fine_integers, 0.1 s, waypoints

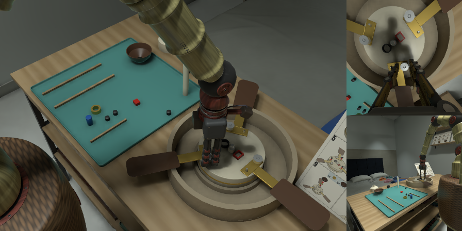R 541 -156 97, 0 0 -100, -53 -85 0, 32. Base. Camera 135 -542 868, 40 54 -74, 79 -61 -1
54077,-15569,9733,30190,-8668,9,3220,0,0,0

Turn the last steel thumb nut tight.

54052,-15542,9727,30171,-8741,25,22,21,33,-2
